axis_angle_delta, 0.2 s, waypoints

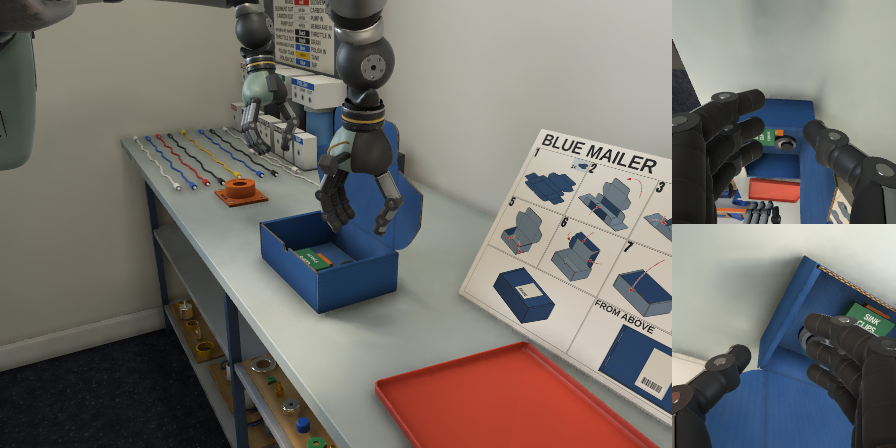R 526 -121 953, 3 10 -99, -55 83 7, 43, tips 0 -36 145, 23 24 147, 0 25 147, -23 25 147. L 539 254 981, 0 -34 -94, 100 0 0, 29, tips 0 24 145, 23 -23 146, 0 -23 147, -23 -23 146. Base. Camera 142 -783 1265, 43 82 -39, 89 -46 0

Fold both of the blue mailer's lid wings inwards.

right position: 0.5 -3.7 1.0; rotation: 0.24 -0.12 0.96 16.7; gripper: 3.0; thumb: 0.0 0.9 0.0; index: 0.0 -0.3 0.0; middle: 0.0 -0.4 0.0; ring: 0.0 -0.4 0.0
left position: 0.0 -0.1 0.0; rotation: 0.97 0.23 -0.09 0.1; gripper: 3.0; thumb: 0.0 0.0 0.0; index: 0.0 0.0 0.0; middle: 0.0 0.0 0.0; ring: 0.0 0.0 0.0
base: 0.0 0.0 0.0
